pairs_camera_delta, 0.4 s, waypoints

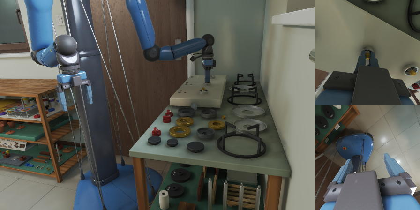R -314 -4 870, 7 94 32, -73 27 -63, 94. L 295 -147 1311, 7 95 32, -10 32 -94, 14. Base. Camera 384, -7 -94 -32

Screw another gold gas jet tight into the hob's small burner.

R: position x=+1 y=+0 z=+0 | L: position x=+1 y=-1 z=-1 rotation rx=+3.5 ry=+47.6 rz=+16.3 grip=-14 | base forward=+0 left=+0 turn_left=+0.0
